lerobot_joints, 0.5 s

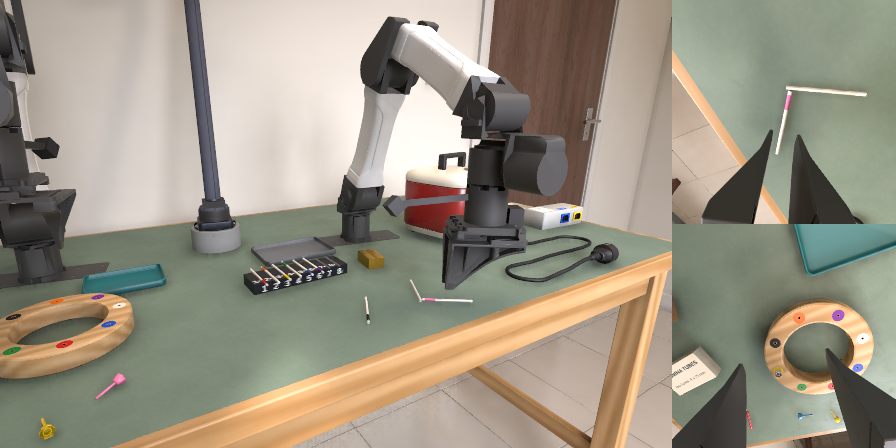R joints 13 -7 112 74 92 12, 253 -252 116, 2 -4 -100, -1 100 -4, 75. L joints -7 20 100 59 89 56, 395 302 37, 2 -1 -100, -89 45 -2, 22. Camera 844 -53 276, -90 35 -27, 36 93 0
{"right_j1.pos": 13.3, "right_j2.pos": -7.1, "right_j3.pos": 112.1, "right_j4.pos": 74.4, "right_j5.pos": 92.4, "right_j6.pos": 12.5, "right_grip.pos": 100, "left_j1.pos": -6.9, "left_j2.pos": 20.4, "left_j3.pos": 99.9, "left_j4.pos": 58.9, "left_j5.pos": 89.5, "left_j6.pos": 56.4, "left_grip.pos": 29}

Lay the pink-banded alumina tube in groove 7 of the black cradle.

{"right_j1.pos": 13.3, "right_j2.pos": -7.1, "right_j3.pos": 112.1, "right_j4.pos": 74.4, "right_j5.pos": 92.4, "right_j6.pos": 12.5, "right_grip.pos": 100, "left_j1.pos": -7.1, "left_j2.pos": 20.9, "left_j3.pos": 99.8, "left_j4.pos": 58.3, "left_j5.pos": 89.5, "left_j6.pos": 56.9, "left_grip.pos": 29}
